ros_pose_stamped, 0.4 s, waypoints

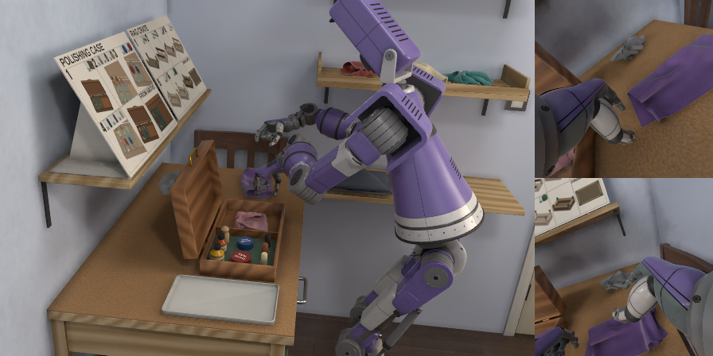R 575 -290 161, 10 81 -57, 99 -6 9, 29, tips 15 17 124, 15 77 125, 6 43 74, -10 40 66. L 488 -116 34, 2 1 -100, -93 -37 -2, 29, tips 15 -16 124, 15 -77 126, 6 -44 74, -10 -40 66. Base. Camera -147 1474 826, 34 -85 -39, -92 -39 5
right_pose: {position: {x: 0.5749, y: -0.2901, z: 0.1609}, orientation: {x: -0.630, y: -0.624, z: -0.363, w: 0.287}}
right_gripper: {position: 0.0285}
right_thumb: {thumb_x: 0.0150, thumb_y: 0.0167, thumb_z: 0.1242}
right_index: {index_x: 0.0148, index_y: 0.0769, index_z: 0.1255}
right_middle: {middle_x: 0.0061, middle_y: 0.0435, middle_z: 0.0744}
right_ring: {ring_x: -0.0098, ring_y: 0.0401, ring_z: 0.0661}
left_pose: {position: {x: 0.4883, y: -0.1159, z: 0.0344}, orientation: {x: -0.828, y: 0.561, z: -0.004, w: 0.008}}
left_gripper: {position: 0.0291}
left_thumb: {thumb_x: 0.0147, thumb_y: -0.0163, thumb_z: 0.1244}
left_index: {index_x: 0.0153, index_y: -0.0772, index_z: 0.1257}
left_middle: {middle_x: 0.0064, middle_y: -0.0437, middle_z: 0.0743}
left_ring: {ring_x: -0.0100, ring_y: -0.0399, ring_z: 0.0660}
base: {forward: 0.0000, left: 0.0000, turn_left: 0.000}

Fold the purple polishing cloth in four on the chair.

right_pose: {position: {x: 0.5750, y: -0.2903, z: 0.1609}, orientation: {x: -0.630, y: -0.624, z: -0.363, w: 0.287}}
right_gripper: {position: 0.0284}
right_thumb: {thumb_x: 0.0151, thumb_y: 0.0170, thumb_z: 0.1242}
right_index: {index_x: 0.0146, index_y: 0.0771, index_z: 0.1255}
right_middle: {middle_x: 0.0061, middle_y: 0.0435, middle_z: 0.0745}
right_ring: {ring_x: -0.0098, ring_y: 0.0400, ring_z: 0.0661}
left_pose: {position: {x: 0.5000, y: -0.1424, z: 0.0144}, orientation: {x: -0.823, y: 0.568, z: -0.005, w: 0.009}}
left_gripper: {position: 0.0293}
left_thumb: {thumb_x: 0.0148, thumb_y: -0.0168, thumb_z: 0.1244}
left_index: {index_x: 0.0153, index_y: -0.0769, index_z: 0.1257}
left_middle: {middle_x: 0.0063, middle_y: -0.0437, middle_z: 0.0736}
left_ring: {ring_x: -0.0101, ring_y: -0.0406, ring_z: 0.0654}
base: {forward: 0.0000, left: 0.0002, turn_left: 0.000}
